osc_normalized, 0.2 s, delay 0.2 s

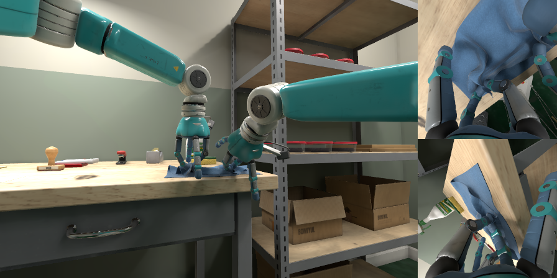R 614 215 924, 54 57 -62, -82 54 -21, 0, tips 0 -4 124, 100 0 105, 0 9 125, -75 0 122. L 552 300 925, 12 9 -99, 67 -74 1, 0, tips 0 1 121, 78 0 121, 0 -11 121, -78 0 121. Camera 157 42 974, 88 47 5, 47 -88 0

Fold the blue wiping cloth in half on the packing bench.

[-0.003, -0.009, -0.018, 0.105, 0.095, -0.109, 1.00, 0.000, 0.000, 0.000, 0.000, 0.000, 0.000, 0.000, 0.000, 0.000, 0.000, 0.000, 0.000, 0.016, -0.016, -0.031, 0.000, 0.000, 0.000, 1.00, 0.000, 0.000, 0.000, 0.000, 0.000, 0.000, 0.000, 0.000, 0.000, 0.000, 0.000, 0.000]
